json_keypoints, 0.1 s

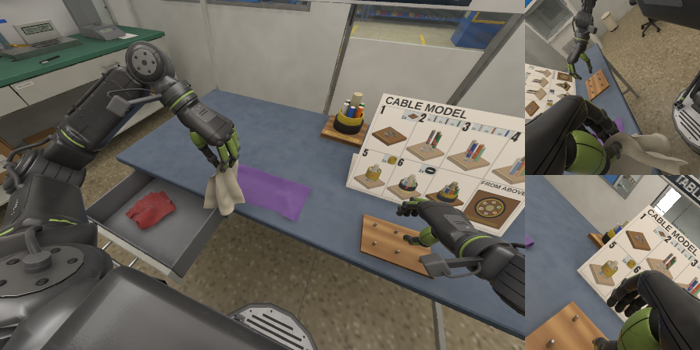R 424 -206 899, 32 10 -94, 90 28 34, 43, tips 15 18 124, 21 76 125, 4 76 125, -12 76 122, -28 78 109. L 348 242 1004, -1 -6 -100, 5 100 -7, 0, tips 16 -45 121, 21 -60 125, 4 -60 124, -13 -56 122, -27 -58 109. Base. Head 22 48. Camera 94 30 1318, 62 25 -74, 37 -93 0
{"right": {"points": [385.4, -217.6, 1011.8, 395.7, -214.6, 888.2, 452.1, -197.1, 909.2], "thumb": [15.1, 18.0, 124.5], "index": [20.6, 75.7, 125.3], "middle": [4.2, 75.6, 125.2], "ring": [-12.4, 75.7, 121.7], "little": [-27.7, 77.6, 109.1]}, "left": {"points": [349.8, 249.4, 1123.8, 349.0, 251.5, 1003.4, 347.9, 231.6, 1004.7], "thumb": [16.2, -45.2, 121.2], "index": [21.1, -59.8, 125.0], "middle": [4.3, -59.7, 124.4], "ring": [-12.8, -56.3, 121.5], "little": [-27.1, -57.8, 109.3]}, "base": [0.0, 0.0, 0.000], "head": [0.384, 0.837]}

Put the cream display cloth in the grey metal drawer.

{"right": {"points": [385.1, -217.5, 1011.9, 395.7, -214.6, 888.4, 451.8, -197.2, 909.4], "thumb": [15.2, 17.4, 124.5], "index": [20.6, 75.5, 125.3], "middle": [4.2, 76.2, 125.3], "ring": [-12.5, 76.1, 121.7], "little": [-27.6, 77.4, 109.1]}, "left": {"points": [322.6, 254.5, 1117.1, 321.7, 256.5, 996.7, 320.5, 236.6, 998.1], "thumb": [17.0, -57.3, 116.0], "index": [20.4, -48.1, 120.9], "middle": [4.2, -56.3, 122.9], "ring": [-12.6, -56.0, 121.6], "little": [-27.1, -57.7, 109.3]}, "base": [0.0, 0.1, 0.000]}
